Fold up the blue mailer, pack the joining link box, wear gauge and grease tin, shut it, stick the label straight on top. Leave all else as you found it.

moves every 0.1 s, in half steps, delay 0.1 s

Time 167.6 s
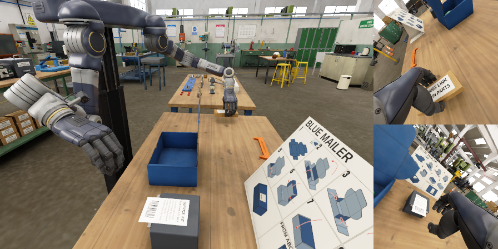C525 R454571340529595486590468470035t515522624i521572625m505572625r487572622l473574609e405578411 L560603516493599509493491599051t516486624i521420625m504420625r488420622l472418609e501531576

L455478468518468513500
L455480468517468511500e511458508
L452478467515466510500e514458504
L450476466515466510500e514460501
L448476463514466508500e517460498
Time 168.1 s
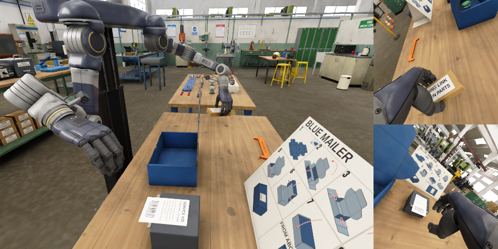C525 R454571340529595486590468470035t515522624i521572625m505572625r487572622l473574609e405578411 L548599509480596519468475591051t516486624i521420625m504420625r488420622l472418609e503522578

L447476461515464506500
L447476461514464504500
L447476461512464505500
L446476459512462505500
L446478459514462504500
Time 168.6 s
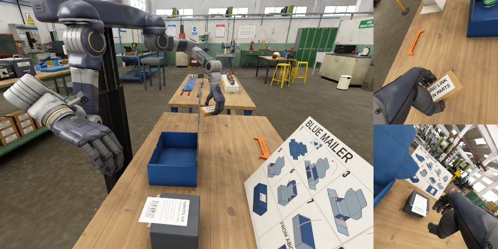C525 R454571340529595486590468470035t515522624i521572625m505572625r487572622l473574609e405578411 L532592497467592522440461570051t516486624i521420625m504420625r488420622l472418609e509512575

L444480456514462504500
L442480452513462502500e546500454
L440480449510464501500e549502444
L439480447510464501500
L438484445510464501500
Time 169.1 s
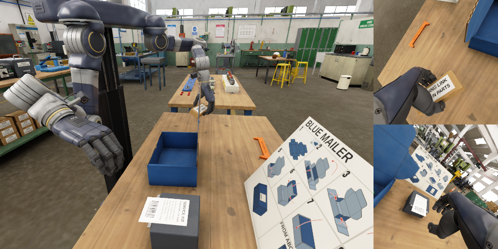C525 R454571340529595486590468470035t515522624i521572625m505572625r487572622l473574609e405578411 L517588484458589519421454541051t516486624i521420625m504420625r488420622l472418609e522513562

L436486442508466498500
L432486439501468493500
L427486437492468490500e532532400
L429488436486468487500
L434490434482470485500
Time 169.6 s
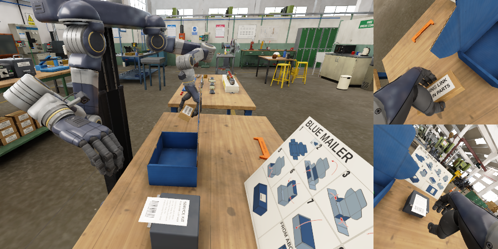C525 R454571340529595486590468470035t515522624i521572625m505572625r487572622l473574609e405578411 L500585468460591507410459518051t516486624i521420625m504420625r488420622l472418609e531520542

L444492426479476482500
L452494417478484480500e497536374
L463494408477490478500e487522372
L472496403479494475500e477514376
L480496401482496471500e468506379
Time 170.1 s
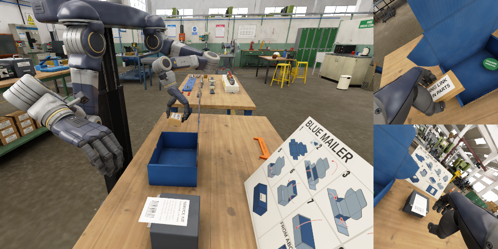C525 R454571339529595486590468470035t515522624i521572625m505572625r487572622l473574609e405578411 L488584441481596481402482508051t516486624i521420625m504420625r488420622l472418609e530531503

L488496399483496468500e459500383
L498496396483496466500e455492392
L505496401486498467500e452488408
L504496441491500480500e472488449
L503494485496500493500e492494486
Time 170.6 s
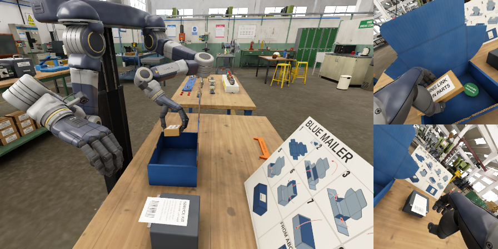C525 R454571339529595486590468469035t515522624i521572625m505572625r487572622l473574609e405578411 L488584416507595469401509507051t516486624i521420625m504420625r488420622l472418609e520530479

hold
L501496506
L501502502503500501500
L507530496514500504500
L511558492526500506500
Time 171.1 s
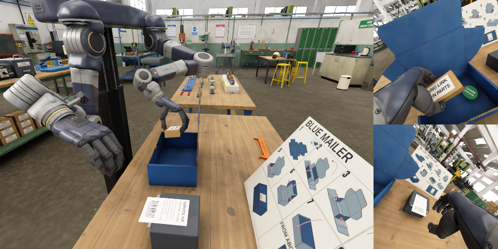C525 R454571340529595486590468470035t515522624i521572625m505572625r487572622l473574609e405578411 L489585415508595470401510507051t516486624i521420625m504420625r488420622l472418609e519530477

L512572493531500506500e484516488
L510570497529500507500e481516486
L506566499524500507500e482516487
L504562503520500507500e480518488
L502548504514500504500e485516493
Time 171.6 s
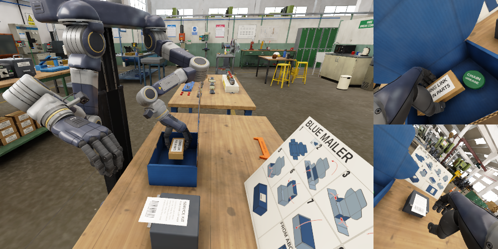C525 R454571339529595486590468469035t515522624i521572625m505572625r487572622l473574609e405578411 L491607414500600498400501508051t516486624i521420625m504420625r488420622l472418609e514536474

L501534502e489514497
L499520503e493510499
L499512503e496506500
L499504503e497502499
Le499500498
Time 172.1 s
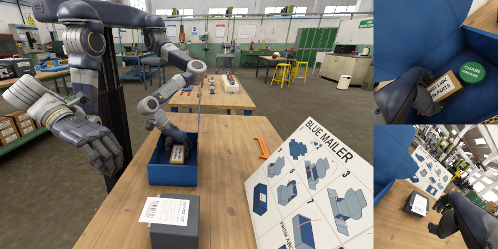C525 R454571339529595486590468470035t515522624i521572625m505572625r487572622l473574609e405578411 L491613414500600500400500508051t516486624i521420625m504420625r488420622l472418609e512538474

Lt502479497i499512499m501507499r499503500
hold
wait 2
L500498504
hold
hold
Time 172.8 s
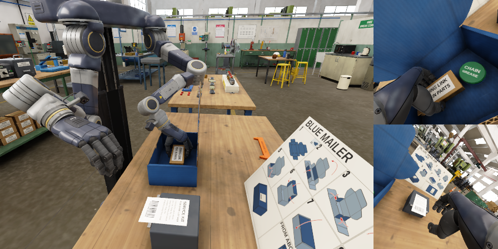C525 R454571339529595486590468469035t515522624i521572625m505572625r487572622l473574609e405578411 L492613415500600500400500508051t516486624i521420626m504420625r487420622l472418609e512538474

L500500504t500484498i500509499m500505499
Lt500495500i500503500m500502500r500501500
Lt500501500i500499500m500499500r500499500l500499500
Lt500502500i500498500m500498500r500497500l500497500
L497500504t500502500i500496500m500496500r500496500l500497500
Lt500503500i500496500m500495500r500495500
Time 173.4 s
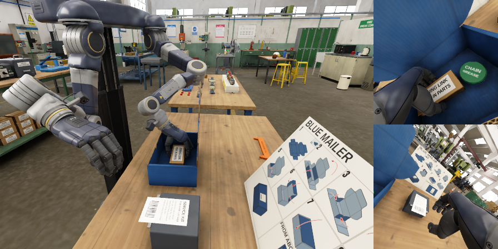C525 R454571339529595486590468469035t515522624i521572625m505572625r487572622l473574609e405578411 L492613415500600500400500508056t517489625i521418626m504418625r487418622l472415609e512538474

Lt499510500i500491500m500490500r500490500l500491498
Lt499508500i500492500m500492500
Ll500494499
Lr501499500
Lt499500500
hold
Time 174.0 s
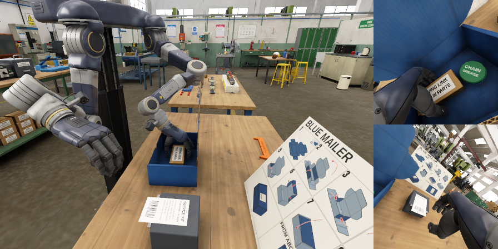C525 R454571339529595486590468469035t515522624i521572625m505572625r487572622l473574609e405578411 L491613415500600500400500508074t516498625i521409626m504408625r487408622l472406608e512538474

hold
L501484502
L499466503
L497448504497500499500
L497434506492500498500e520472503
L494420510478500494500e525468509
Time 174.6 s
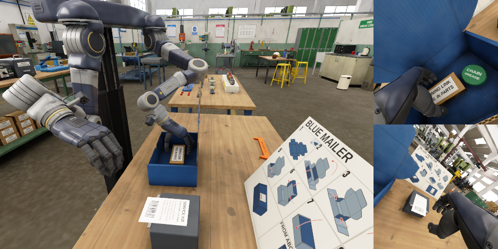C525 R454571339529595486590468469035t515522624i521572625m505572625r487572622l473574609e405578411 L491607415500600499400500508074t515498625i521409626m504408625r488408622l472407608e513536474

L487414518470500491500e526474518
L480416538467500490500e524482523
L476426552468500492500e521488522
L483456539482500496500
L493484515495500498500
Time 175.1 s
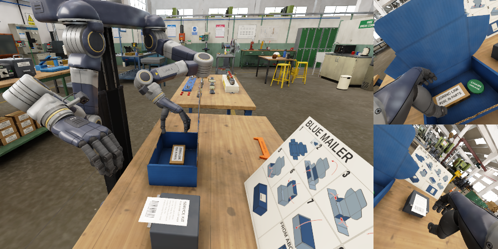C525 R454571339529595486590468469035t515522624i521572625m505572625r487572622l473574609e405578411 L488585421507596474401509507074t515498625i521409626m504408625r488408622l472407608e520530479

hold
hold
hold
hold
Lt500501500m500501500
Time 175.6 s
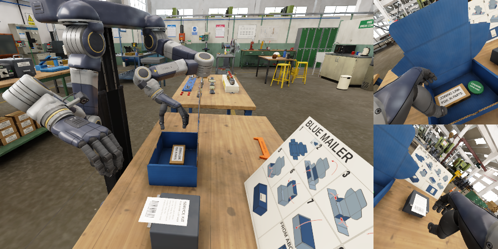C525 R454571339529595486590468469035t515522624i521572625m505572625r487572622l473574609e405578411 L487583423508596472401510506074t515498625i521409626m504408625r488408622l472407608e520530479

Lt500504500i498496500m500513497r500507499l500502501
Lt500509500i496491500m500535482r500529491l502519503
Lt500512499i495488499m501541463r501548468l506546491
Lt500510498i496491498m502530455r502540453l507551465
Lr502519458l503529453
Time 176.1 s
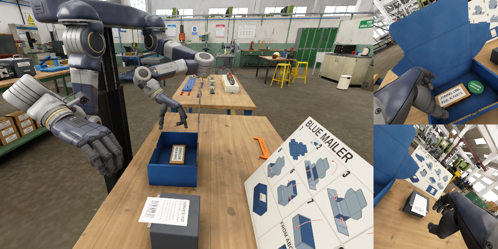C525 R454571339529595486590468469035t515522624i521572625m505572625r487572622l473574609e405578411 L487583423507596472401510506071t515507624i517398625m505444605r488441610l475432610e520530479

Ll501507466
Ll500498485
Lm500500499r500499497
L501506527499508498500t501492502i500508502l500500497
L503516567503522496500t501488502i500511502r500500499
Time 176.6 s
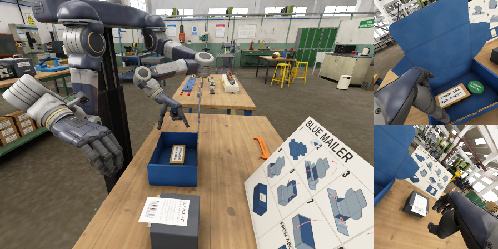C525 R454571339529595486590468469035t515522624i521572625m505572625r487572622l473574609e405578411 L487583423507596472401510506072t515512623i515394624m506456575r490460567l479461561e520530479

L507522596505530497500t500488501i500512501l500500499e540482565
L513520607507528496500t500490498i500511494e542470568
L517516602510522497500t500491493i500510490e536466565
L520510594512514498500t500489486i501512483e528466560
L526504584517504498500t500490485i501511488e525466555
